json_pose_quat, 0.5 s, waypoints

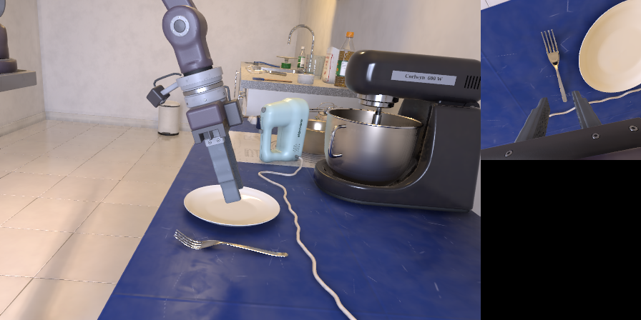R 627 -195 853, 35 -3 -94, 7 100 0, 40. Camera 620 -744 1073, 3 95 -30, 100 0 9
{"arm": {"position": [0.627, -0.195, 0.853], "rotation": [0.177, 0.035, 0.984, -0.007], "gripper": 0.040}}

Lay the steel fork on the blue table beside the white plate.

{"arm": {"position": [0.620, -0.194, 0.872], "rotation": [0.175, 0.034, 0.984, -0.006]}}
